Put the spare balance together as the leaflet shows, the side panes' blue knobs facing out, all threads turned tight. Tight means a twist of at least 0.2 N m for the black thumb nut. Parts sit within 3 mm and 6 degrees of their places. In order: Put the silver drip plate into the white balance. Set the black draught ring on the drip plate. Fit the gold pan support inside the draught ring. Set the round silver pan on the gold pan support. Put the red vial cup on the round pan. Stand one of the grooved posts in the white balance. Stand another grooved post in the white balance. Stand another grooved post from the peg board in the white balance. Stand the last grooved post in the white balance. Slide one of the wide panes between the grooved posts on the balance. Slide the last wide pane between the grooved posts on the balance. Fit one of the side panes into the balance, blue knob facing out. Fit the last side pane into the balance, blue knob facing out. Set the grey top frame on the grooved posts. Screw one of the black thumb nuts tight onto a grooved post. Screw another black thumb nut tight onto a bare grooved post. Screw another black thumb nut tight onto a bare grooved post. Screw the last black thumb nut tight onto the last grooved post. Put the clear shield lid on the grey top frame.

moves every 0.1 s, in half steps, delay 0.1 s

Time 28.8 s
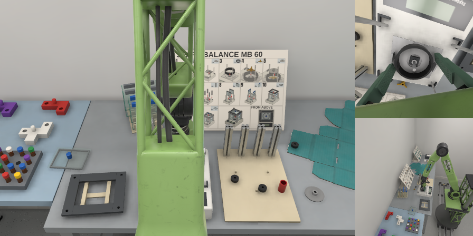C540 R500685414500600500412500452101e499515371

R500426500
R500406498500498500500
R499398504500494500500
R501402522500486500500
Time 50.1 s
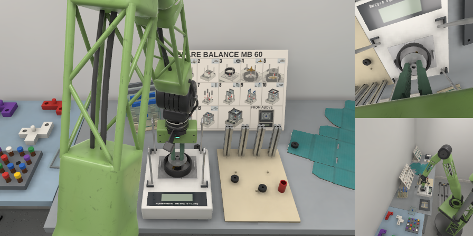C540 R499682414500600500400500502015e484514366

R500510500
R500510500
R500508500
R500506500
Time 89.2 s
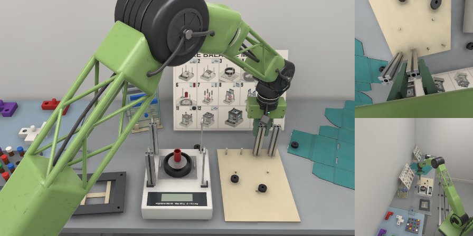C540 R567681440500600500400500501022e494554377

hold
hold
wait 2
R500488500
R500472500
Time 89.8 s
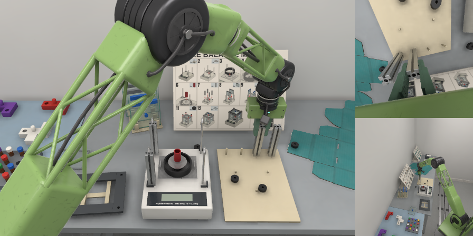C540 R567681440500600500400500501022e494554377

R500450500
R498432498
R489414490
R477404481
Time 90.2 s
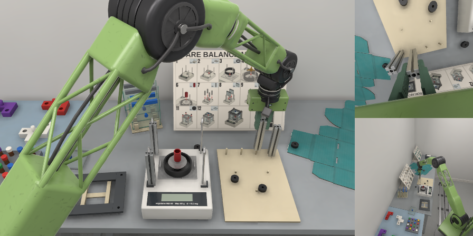C540 R567672440500600500400500501022e491550375

R458412466
R440424451
R430436442
R424442439
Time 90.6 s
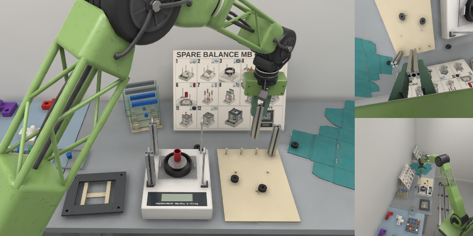C540 R559653433500600501400500501022e481537366

R424446439
R422446438
R422446436498502502500
R422446436
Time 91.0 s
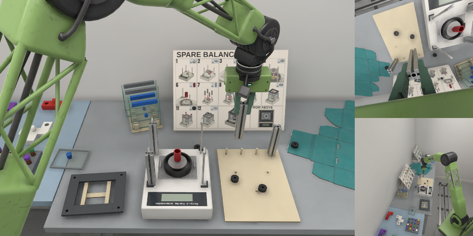C540 R543642419500600501400500501022e466523353

R424446437
R424446439500500500500
R428452441
R437460449
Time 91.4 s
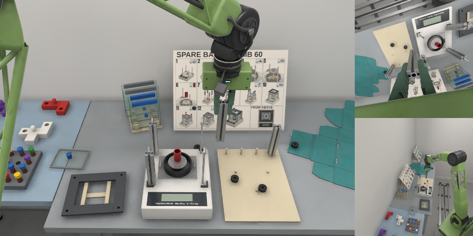C540 R525629404500600501400500502022e446509336

R460488468
R484512488
R498518498
hold
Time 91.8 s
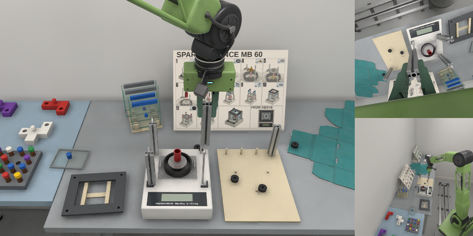C540 R518627398500600500400500502022e441507333

hold
hold
hold
hold
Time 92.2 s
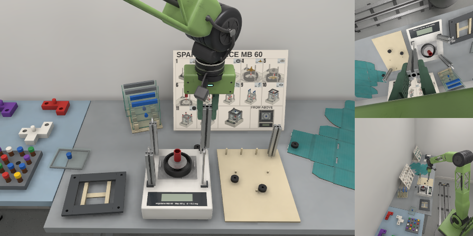C540 R518628398500600500400500502022e442507333

R500502502
R500504502
R500508502
R498508500
R498510500
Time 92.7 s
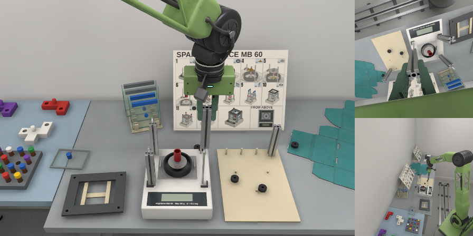C540 R518629398500600500400500502022e442507333

R500508500
R500508500
R500508500
R500506500
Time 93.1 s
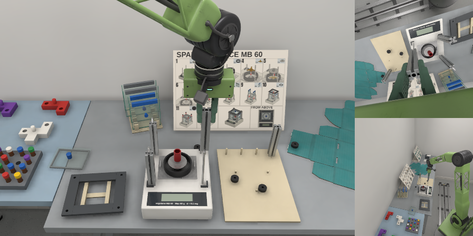C540 R518631398500600500400500502022e443508334

hold
hold
hold
R500514500
R500530500
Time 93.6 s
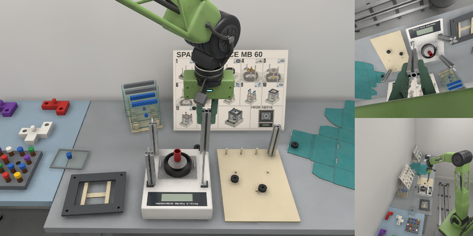C540 R518632398500600500400500502022e443508334

R500554500
R500572500
R500586500
R500590500
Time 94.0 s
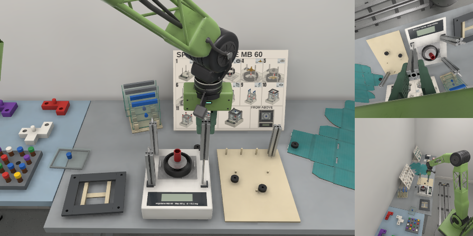C540 R518645398500600500400500502022e449511340

R500586500
R500578500
R500558500
R498538500
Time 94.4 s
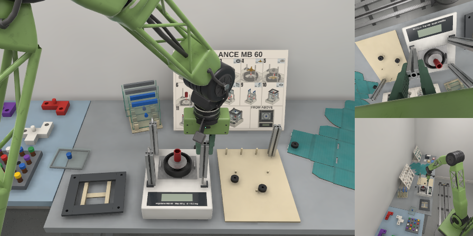C540 R518661398500600500400500502022e456515345

R500524500
R500520500
R500512500
hold
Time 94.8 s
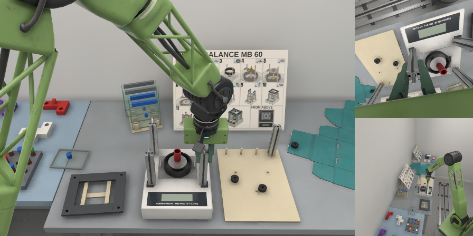C540 R518668398500600500400500502022e459518348

hold
hold
R500500500500500500510
R500500500500500500509
hold
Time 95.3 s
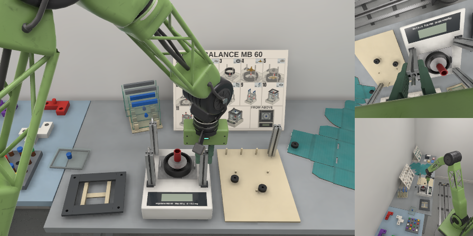C540 R518668398500600500400500502025e460518348

hold
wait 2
R500488500
R500470500
R500444500
